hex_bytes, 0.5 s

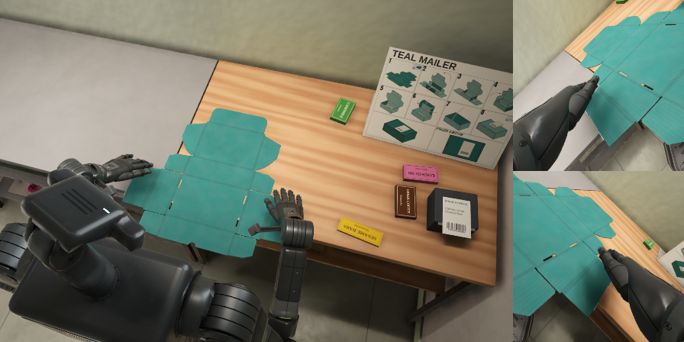R 26 1149 449, -11 99 -3, -1 3 100, 30, tips 55 104 75, 27 144 97, 4 153 102, -17 145 97, -40 123 85. L -432 1148 582, 7 99 -8, -55 -3 -83, 17, tips 56 -104 74, 25 -135 106, 4 -136 117, -14 -119 117, -40 -123 85. Base. Camera 1969, -3 88 48, 100 4 0

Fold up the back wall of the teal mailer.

800800800800800800B088008008008008008008008008008008008008008008007FB7F97F7800800800DAC80080080080080080080083B81D802813802800800800800800800
